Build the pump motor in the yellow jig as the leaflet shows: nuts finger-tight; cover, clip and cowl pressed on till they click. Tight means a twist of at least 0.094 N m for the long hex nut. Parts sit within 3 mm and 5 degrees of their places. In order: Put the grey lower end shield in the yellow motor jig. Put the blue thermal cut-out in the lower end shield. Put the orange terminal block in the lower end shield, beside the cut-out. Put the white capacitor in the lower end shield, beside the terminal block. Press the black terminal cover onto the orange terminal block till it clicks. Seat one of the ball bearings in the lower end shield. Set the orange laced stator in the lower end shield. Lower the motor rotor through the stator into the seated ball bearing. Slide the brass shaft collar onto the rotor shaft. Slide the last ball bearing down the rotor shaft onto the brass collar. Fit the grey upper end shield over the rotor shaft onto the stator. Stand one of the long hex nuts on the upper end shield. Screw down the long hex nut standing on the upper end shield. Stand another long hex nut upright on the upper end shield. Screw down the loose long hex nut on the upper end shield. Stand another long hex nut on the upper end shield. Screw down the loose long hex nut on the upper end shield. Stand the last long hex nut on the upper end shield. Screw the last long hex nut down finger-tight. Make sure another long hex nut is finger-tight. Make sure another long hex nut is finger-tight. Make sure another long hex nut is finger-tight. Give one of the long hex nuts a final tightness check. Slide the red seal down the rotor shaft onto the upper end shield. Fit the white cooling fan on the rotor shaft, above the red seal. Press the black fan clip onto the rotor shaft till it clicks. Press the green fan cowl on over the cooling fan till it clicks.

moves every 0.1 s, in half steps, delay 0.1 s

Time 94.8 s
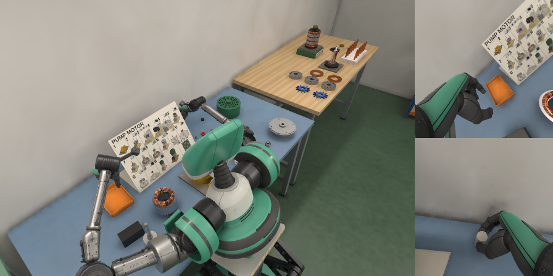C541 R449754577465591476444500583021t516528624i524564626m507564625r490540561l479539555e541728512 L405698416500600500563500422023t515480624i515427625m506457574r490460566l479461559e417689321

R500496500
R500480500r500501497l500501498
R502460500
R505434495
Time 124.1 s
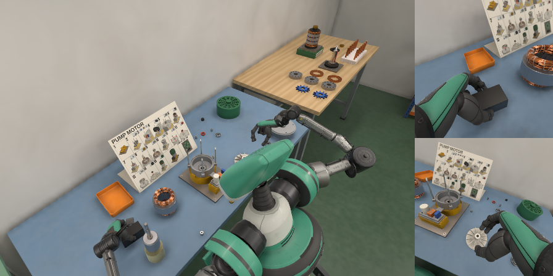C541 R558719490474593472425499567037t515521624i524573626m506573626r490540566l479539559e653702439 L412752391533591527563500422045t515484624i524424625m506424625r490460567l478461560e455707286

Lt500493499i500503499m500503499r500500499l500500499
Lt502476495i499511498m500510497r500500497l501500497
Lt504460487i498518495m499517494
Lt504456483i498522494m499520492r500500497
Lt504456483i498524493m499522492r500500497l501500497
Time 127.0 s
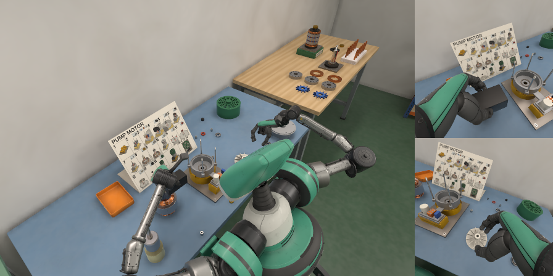C541 R558719490474593472425499567037t515521624i524573626m506573626r490540566l479539559e653702439 L463707425530591529569500428039t515481624i523426625m507426625r490458556l478459551e442686313

L591468560500496500500
L591470560500496500500
L591468560502494500500
L591470562e535444594
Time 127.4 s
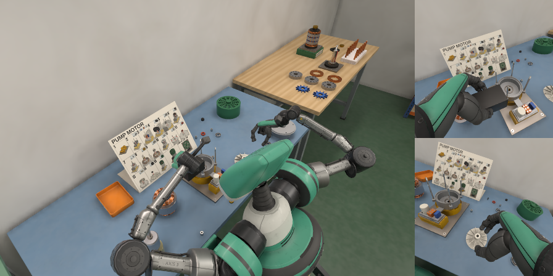C541 R558719490474593472425499567037t515521624i524573626m506573626r490540566l479539559e653702439 L482701438529591530572500430039t515481624i523426625m507426625r490458556l478459551e444674332

L591472560500496500500e547444592
L589488561500496500500e551452589
L584512555502496500500
L557552537502496500500
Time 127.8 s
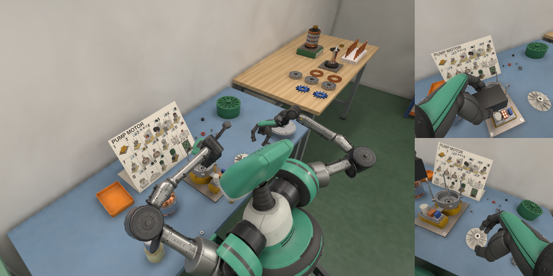C541 R558719490474593472425499567037t515521624i524573626m506573626r490540566l479539559e653702439 L500696450528591531574499433039t515481624i523426625m507426625r490458556l478459551e453663351

L529588518
L509602505e493520521
L502594500
L500572498
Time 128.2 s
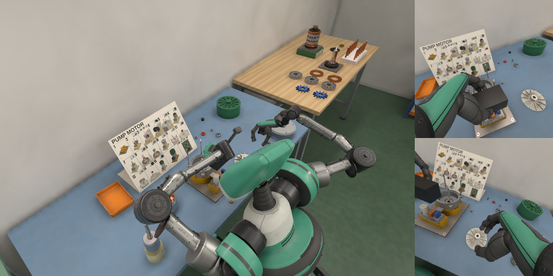C541 R558719491474593472425499566037t515521624i524573626m506573626r490540566l479539559e653702439 L508711456528591532575500434039t515481624i523426625m507426625r490458556l478459551e456663361

L500548498
L500524498
hold
hold
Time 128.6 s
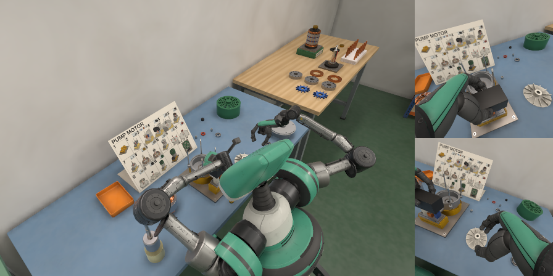C541 R558719491474593472425499567037t515521624i524573626m506573626r490540566l479539559e653702439 L508722456528591532575500434039t515481624i523426625m507426625r490458556l478459551e454667363

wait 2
L500500498
L499504496t506456482r500499499l500499500
L499508496
L500510498
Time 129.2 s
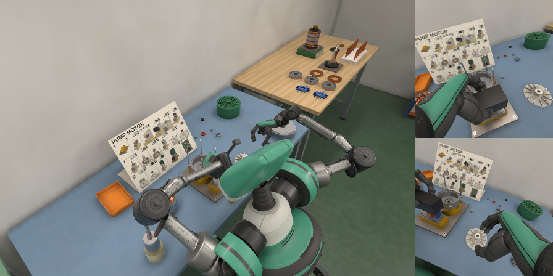C541 R558719490474593472425499567037t515521624i524573626m506573626r490540566l479539559e653702439 L508723455528591532575500434039t515481624i523426625m507426625r490458556l478458551e454667363

L500512500
L500512500
L500512500
L500510498
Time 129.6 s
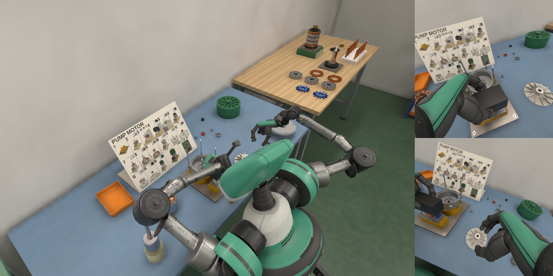C541 R558719491474593472425499567037t515521624i524573626m506573626r490540566l479539559e653702439 L508725455528590532575500434039t516481624i523426625m507426625r490457556l478458551e454668364

L500510498e502496500
L500510500
L500510500
L500512500
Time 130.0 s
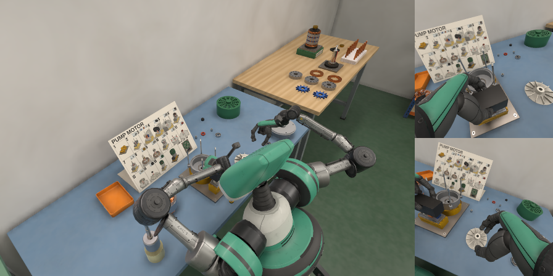C541 R558719490474593472425499567037t515521624i524573626m506573626r490540566l479539559e653702439 L508728455528591532575500434039t516481624i523426625m507426625r490457556l478458551e454668364

L500512500
L500510500
L500510498
L500510498
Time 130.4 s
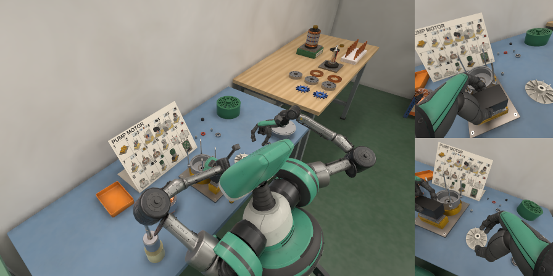C541 R558719491474593472425499567037t515521624i524573626m506573626r490540566l479539559e653702439 L508730455528591532575500434039t516481624i523426625m507426625r490457556l478458551e454669365

L500510500
L500510500
L502510500
L502512498
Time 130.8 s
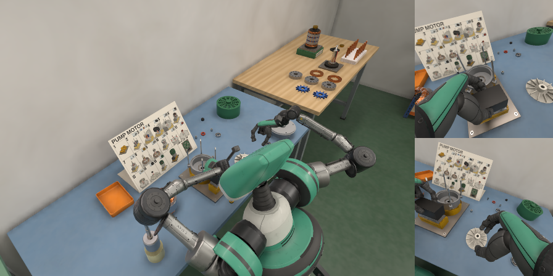C541 R558719491474593472425499567037t515521624i524573626m506573626r490540566l479539559e653702439 L508733455528591532575500434039t516481624i523426625m507426625r490457556l478458551e453670366

L500512498
L500510500
L500510500
L500512500
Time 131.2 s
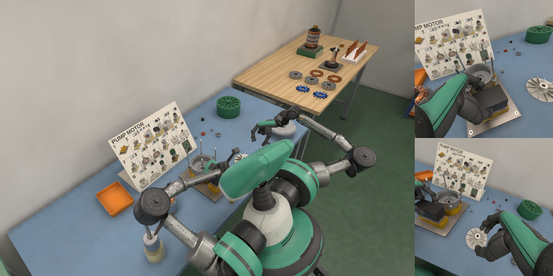C541 R558719490474593472425499567037t515521624i524573626m506573626r490540566l479539559e653702439 L508735455528590532575500434039t516481624i523426625m507426625r490457556l478458551e453671367

L500512498
L500510498
L500510498500500500500
L500498500
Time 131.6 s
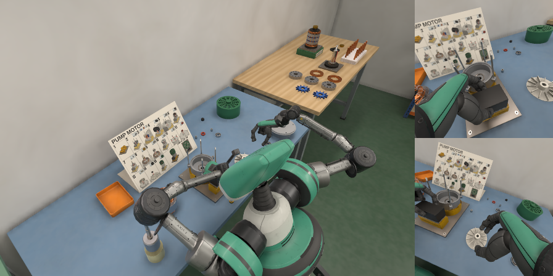C541 R558719490474593472425499567037t515521624i524573626m506573626r490540566l479539559e653702439 L508737455528590532575500434039t516480624i524426625m507426625r490457556l478458551e453672367

hold
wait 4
L500498498t502474493i499513497m499513496
L500496498t500498500i500501500m500501500
Lt500501500i500499500m500499500
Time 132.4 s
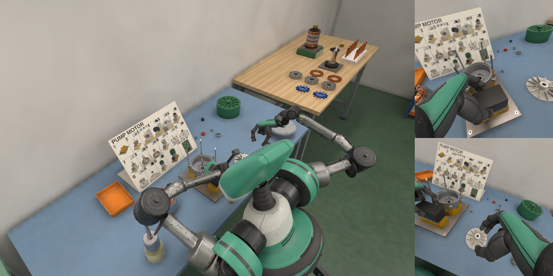C541 R558719491474593472425499567037t515521624i524573626m506573626r490540566l479539559e653702439 L508736455528590532575500434040t516481624i524426625m506426625r490457556l478458551e453672367

L500494498t500501500i500499500m500499500
Lt500501500i500498500m500498500
L502494500t500502500i500498500m500498500
L502490500t500508500i500492500m500492500r500501502l500501501
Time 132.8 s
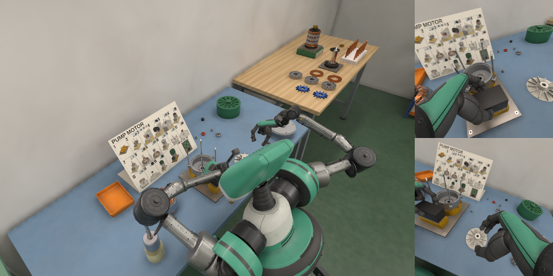C541 R558719490474593472425499567037t515521624i524573626m506573626r490540566l479539559e653702439 L508736455528590532575500434045t516484625i524423625m507423626r490457556l478458551e453671367

L500486500t500506500i500493500m500494500r500502506l501502505
L498482500t500503500i500496500m500497500r500501504l500501503
L500482500i500501500m500501500r500502504l501502506
L500486500t500499500r500501505
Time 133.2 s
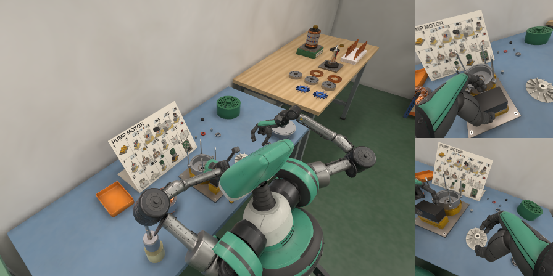C541 R558719490474593472425499567037t515521624i524573626m506573626r490540566l479539559e653702439 L508733455528590532575500434057t515489625i524417625m507417626r490459560l478460555e453671366

Li500502500
Ll500500502
Lr500500502
L500496498
L500480498
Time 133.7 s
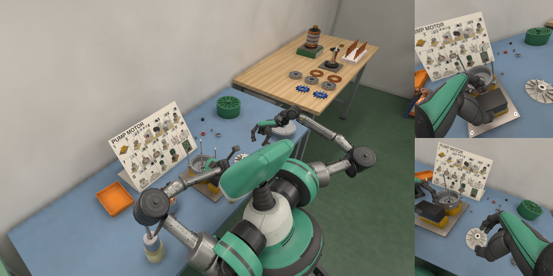C541 R558719490474593472425499567037t515521624i524573626m506573626r490540566l479539559e653702439 L508732455528590532575500434055t515488625i524419625m507418626r490460565l479461559e453670366

L500462500
L500444500e508478485
L502438500e510476484
L502442500e508480485
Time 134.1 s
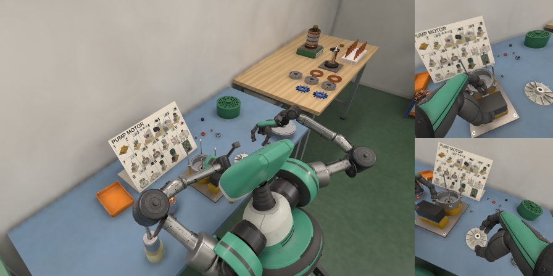C541 R558719490474593472425499567037t515521624i524573626m506573626r490540566l479539559e653702439 L508725455528590532575500434055t515488625i524419625m507418626r490460566l479461559e453668364

L500456500e504488489
L498476500
hold
hold
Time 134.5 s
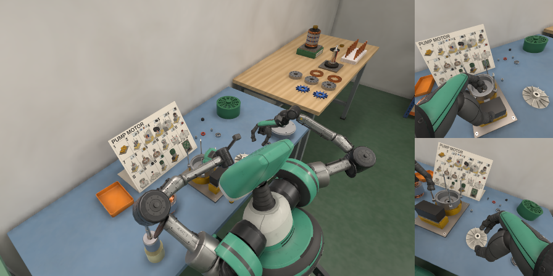C541 R558719490474593472425499567037t515521624i524573626m506573626r490540566l479539559e653702439 L508716455528590532575500434055t515488625i524419625m507418626r490460566l479461559e455665361

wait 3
L500500500
hold
hold
Ri500501500m500499499
Rt499493501i498510501m499490495
Rt500481501i496522501m499475477
Rt500472499i496528499m500475462
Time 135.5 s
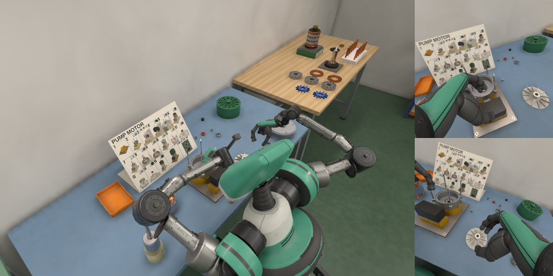C541 R558719490474593472425499567038t515520625i524575626m506570624r490540566l479539559e653702439 L508716455528590532575500434055t515488625i524419625m507418626r490460566l479461559e455665361

Rt500474498i494523497m501484461
Ri494512497m501495476
Rm500498490
Rm500499494
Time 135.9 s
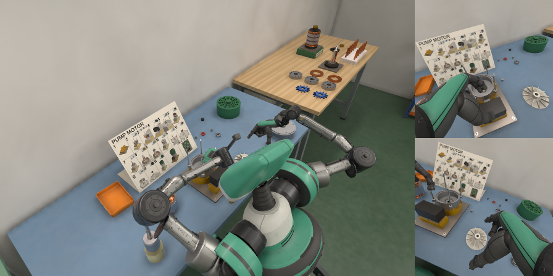C541 R558719490474593472425499567070t515490624i517605624m506544581r490540566l479539559e653702439 L508716455528590532575500434055t515488625i524419625m507418626r490460566l479461559e455665361

Rm500500495
R505504505502502498500t500509501i500495501
R511514516504506497500t500515502i500490502
R521528531507512493500t500515501i500487501
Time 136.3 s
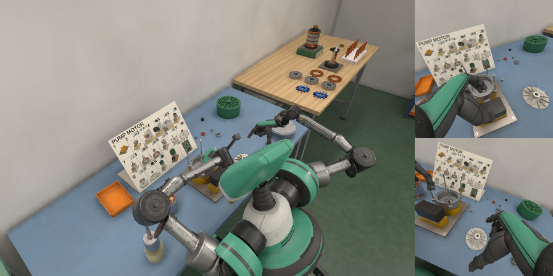C541 R558719491475593473426499567069t515490624i515604624m506544575r490540566l479539559e653702438 L508716455528590532575500434055t515488625i524419625m507418626r490460566l479461559e455665361

R530542546511518490500t500512500i500486500
R536550557512524488500t500510500i500489500
R541556564512526486500t500511500i500488500
R543560568512526484500t500506500i500494500
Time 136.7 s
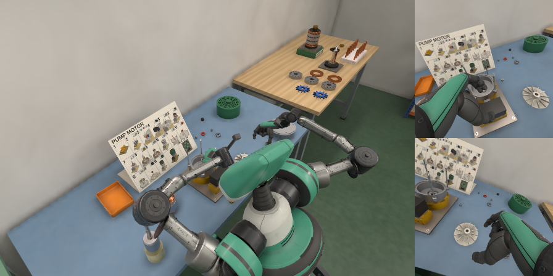C541 R564727500477596481434499575043t515507625i515587625m506544574r490540566l479539559e653699436 L508716455528590532575500434055t515488625i524419625m507418626r490460566l479461559e455665361

R544562570513528482500i500495500
R542562570513528482500t500497500i500499500e493480517
R542560570511528482500t500503500i500494500m500500499r500500499e490484526
R541556568509526482500t500500499i500498500m500499500r500501500e489486532
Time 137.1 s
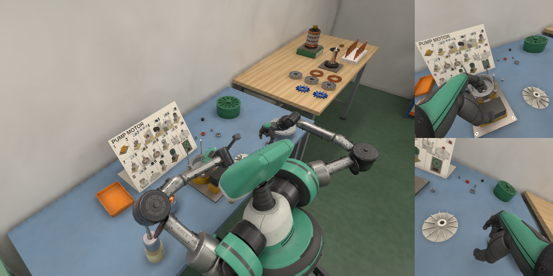C541 R573740514487599492449500586034t515513625i515580625m506544574r490540566l479539559e652695437 L508716455528590532575500434055t515488625i524419625m507418626r490460566l479461559e455665361

R539554563509524482500t500503500i500496500e487488532
R528544550508518485500t500501500i500501500m500500501r500500501
R520532535506514489500 L500500500
R512516522505510493500i500502500
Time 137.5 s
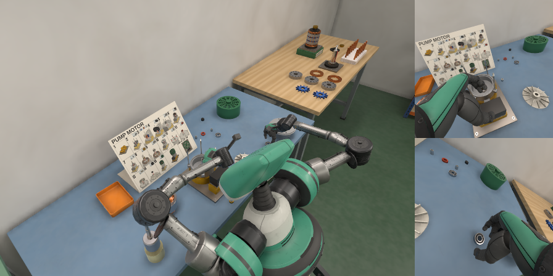C541 R581751527497600498464501593030t515515624i515576625m506543574r490540566l479539559e650693443 L508716455528590532575500434055t515488625i524419625m507418626r490460566l479461559e455665361

R506508509
hold
R500498500500500500500
R500498500
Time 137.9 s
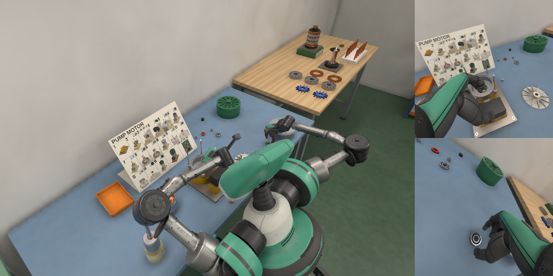C541 R583754530500600500468500595031t515515625i515578625m506544575r490540566l479539559e649692445 L508716455528590532575500434055t515488625i524419625m507418626r490460566l479461559e455665361

hold
hold
R500502498
R496504499
R494508499
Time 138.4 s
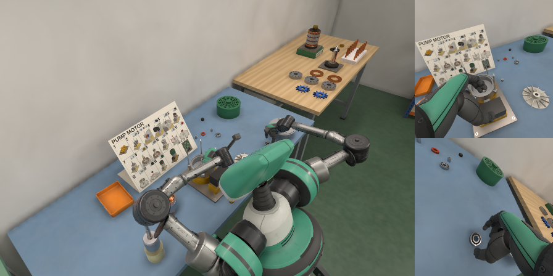C541 R583754530500600500468500595031t515515625i515578625m506544575r490540566l479539559e649692445 L508716455528590532575500434055t515488625i524419625m507418626r490460566l479461559e455665361

R496510499
R498510498
R500510498
R500510500
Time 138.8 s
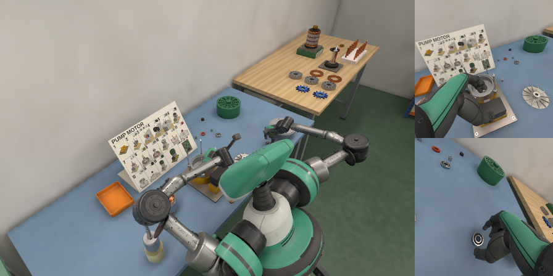C541 R582756530500600500468500595031t515515625i515578625m506544575r490540566l479539559e649692446 L508716455528590532575500434055t515488625i524419625m507418626r490460566l479461559e455665361

R500512500
R500512500
R500512498
R500510500
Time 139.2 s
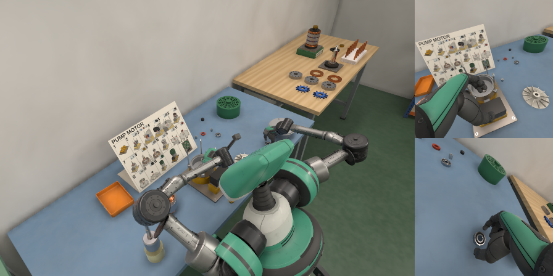C541 R582758530500600500468500595031t515515625i515578625m506544575r490540566l479539559e648692447 L508716455528590532575500434055t515488625i524419625m507418626r490460566l479461559e455665361

R500510500
R500510500
R500512500
R500500500
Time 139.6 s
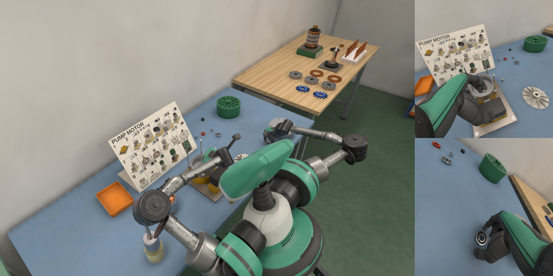C541 R582760530500600500468500595031t515515625i515578625m506544575r490540566l479539559e648692447 L508716455528590532575500434055t515488625i524419625m507418626r490460566l479461559e455665361

hold
hold
hold
hold
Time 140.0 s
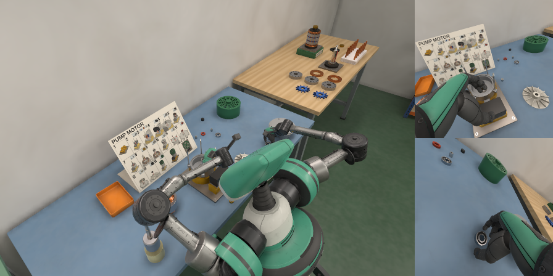C541 R582760530500600500468500595031t515515625i515578625m506544575r490540566l479539559e648692447 L508716455528590532575500434055t515488625i524419625m507418626r490460566l479461559e455665361

hold
Rt500505500i500495500
R502498498
Rt500505500
Rt500505500i500495500
Rt500504500i500495500
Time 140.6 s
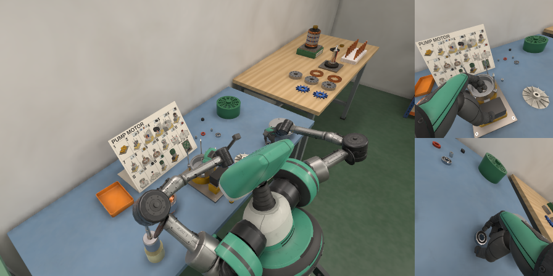C541 R582760530500600500468500595024t515520625i515574625m506544575r490540566l479539559e648692447 L508716455528590532575500434055t515488625i524419625m507418626r490460566l479461559e455665361

Rt500504500i500495500
Rt500505500i500495500
Rt500501500i500499500
Rt500506498i500493498m500500499r500500499
Rt501513497i501487497m500500497r500500497l500500497
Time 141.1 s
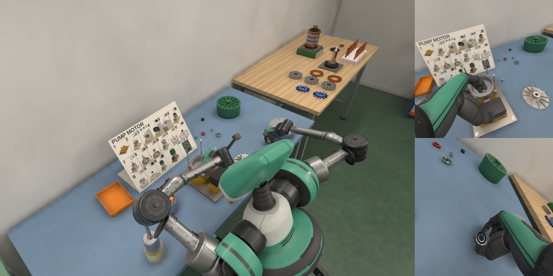C541 R582760530500600500468500595018t515523625i515570626m506544575r490540566l479539559e648692447 L508716455528590532575500434055t515488625i524419625m507418626r490460566l479461559e455665361

Rt501518495i502483495
Rm500500497r500500497
Ri502483496m500500497r500500497l501500498
Rm500500497l501501498
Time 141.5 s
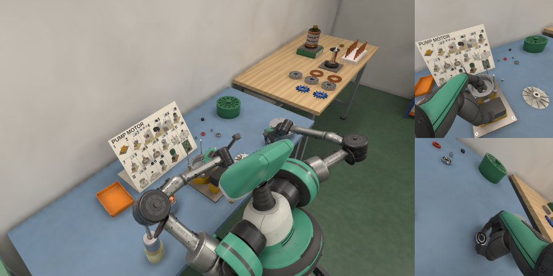C541 R582760530500600500468500595016t515525624i515569625m506544572r491540563l479540557e648692447 L508716455528590532575500434055t515488625i524419625m507418626r490460566l479461559e455665361

Rm500500497r500500497l501501498
Ri503483495m500500497r500500497l500500498
hold
Rm500500497r499501497l500500498
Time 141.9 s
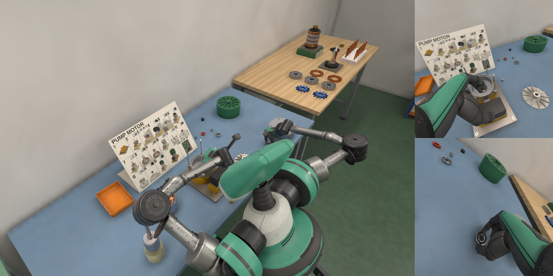C541 R582760530500600500468500595016t515525624i515569625m506544568r491540560l479540554e648692447 L508716455528590532575500434055t515488625i524419625m507418626r490460566l479461559e455665361

hold
Rm500500497l500501498
hold
Rm500501498r500501499l500501499
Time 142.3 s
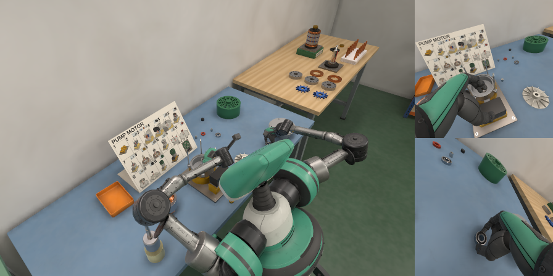C541 R582760530500600500468500595016t515525624i516568625m506544564r490541557l479541552e648692447 L508716455528590532575500434055t515488625i524419625m507418626r490460566l479461559e455665361

hold
hold
R500480498r500502499 L493480493
R495458497 L483462484498502502500
R477438485500498500500 L462452466495504505500
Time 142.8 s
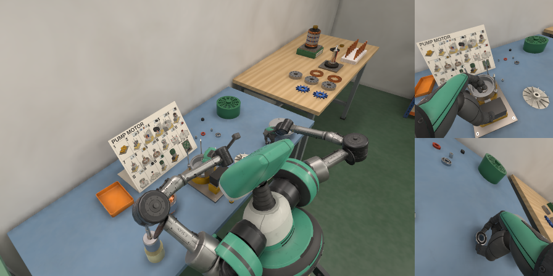C541 R582757530500600500468500595017t515525624i516568625m506545563r490542556l478542551e648692447 L507714455528591532575500434055t515488625i524419625m507418626r490460566l479461559e454665361

R455432473 L441452449491504508500
R433434460500496500500e494508515 L425456437489504508500e474506417
R417442451500494500500e491512530 L418460430489506510500e477512408
R410446448500492500500e482514541 L416462429489508510500e478518412
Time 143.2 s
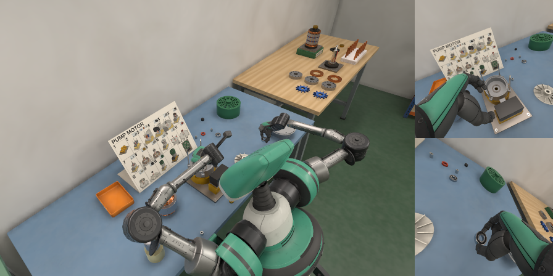C541 R571744524500600500466500594017t515525624i516568625m506545563r490543556l478542551e648691447 L495705444524594526573500432055t515488625i524419625m507418626r490460566l479461559e450665348

R410446448500494500500t503517496e476512552 L416462429487506510500e483522418
R410446448500494500500e468518564 L417462428488506512500e490524423
R410448448498494500500 L417462428490506512500e492526426
R410448448498492500500 L416462431490506512500e497526432
